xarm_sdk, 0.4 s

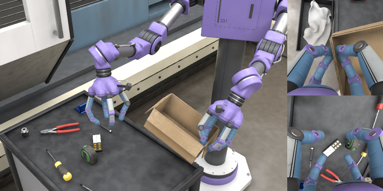R 801 -460 1043, 28 14 -95, 50 -86 2, 78, tips 0 -49 179, 49 0 179, 0 49 179, -49 0 179. L 885 -60 1058, 47 -40 -78, 16 -83 53, 13, tips 0 14 174, 13 -9 175, 2 -18 173, -12 7 174. Camera 1859 -53 1950, -79 -20 -58, -24 97 -1
right.set_servo_cartesian([800.7, -460.4, 1042.6, 178.8, -18.1, 30.6])
right.set_gripper_position(339)
right.move_thumb(0.0, -48.9, 179.0)
right.move_index(49.2, 0.1, 178.7)
right.move_middle(-0.1, 48.7, 179.3)
right.move_ring(-49.3, -0.1, 178.9)
left.set_servo_cartesian([884.6, -60.0, 1058.5, 145.9, -19.2, 23.6])
left.set_gripper_position(56)
left.move_thumb(0.0, 14.2, 174.5)
left.move_index(12.7, -9.3, 175.1)
left.move_middle(1.8, -18.2, 172.6)
left.move_ring(-11.7, 7.2, 174.2)

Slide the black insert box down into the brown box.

right.set_servo_cartesian([805.4, -476.7, 1029.4, 185.0, -21.1, 12.4])
right.set_gripper_position(342)
right.move_thumb(0.0, -49.0, 179.1)
right.move_index(49.5, 0.1, 178.9)
right.move_middle(0.0, 49.1, 179.4)
right.move_ring(-49.8, -0.9, 179.0)
left.set_servo_cartesian([884.5, -60.0, 1058.7, 145.9, -19.1, 23.6])
left.set_gripper_position(0)
left.move_thumb(0.0, -5.0, 161.7)
left.move_index(-19.4, -0.3, 150.1)
left.move_middle(-0.3, 5.8, 155.5)
left.move_ring(18.1, 0.3, 150.6)
